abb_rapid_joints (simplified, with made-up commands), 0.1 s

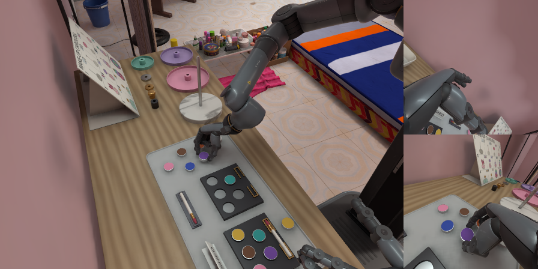R joints 26 61 -44 95 -159 70 -54, 576 -334 809, 38 16 -91, 29 -96 -5, 17, tips 16 23 124, 25 67 125, 6 44 72, -13 40 64. L joints 5 34 -6 101 -75 33 -148, 584 138 1108, 18 -98 7, -97 -17 16, 96, tips 17 13 122, 29 -106 124, 6 -107 125, -18 -107 121. Torso joints 699. Camera 850 243 1544, -29 -64 -71, -89 46 -4
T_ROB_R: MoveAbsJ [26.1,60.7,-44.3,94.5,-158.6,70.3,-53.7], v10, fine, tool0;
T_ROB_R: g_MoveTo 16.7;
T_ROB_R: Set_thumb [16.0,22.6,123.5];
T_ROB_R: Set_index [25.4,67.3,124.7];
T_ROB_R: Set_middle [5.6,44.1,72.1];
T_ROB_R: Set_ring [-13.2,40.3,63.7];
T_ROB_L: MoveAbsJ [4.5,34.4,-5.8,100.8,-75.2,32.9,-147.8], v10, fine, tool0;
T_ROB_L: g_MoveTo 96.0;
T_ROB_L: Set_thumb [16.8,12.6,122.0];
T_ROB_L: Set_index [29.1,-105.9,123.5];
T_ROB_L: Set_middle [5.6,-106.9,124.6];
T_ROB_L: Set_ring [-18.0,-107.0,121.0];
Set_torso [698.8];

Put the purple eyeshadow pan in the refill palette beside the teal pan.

T_ROB_R: MoveAbsJ [27.3,60.9,-44.6,98.5,-158.2,73.3,-54.0], v200, fine, tool0;
T_ROB_R: g_MoveTo 1.7;
T_ROB_R: Set_thumb [18.0,28.6,122.5];
T_ROB_R: Set_index [24.6,61.1,123.2];
T_ROB_R: Set_middle [5.6,44.1,70.0];
T_ROB_R: Set_ring [-13.2,40.3,60.7];
T_ROB_L: MoveAbsJ [4.5,34.4,-5.8,100.8,-75.2,33.0,-147.9], v10, fine, tool0;
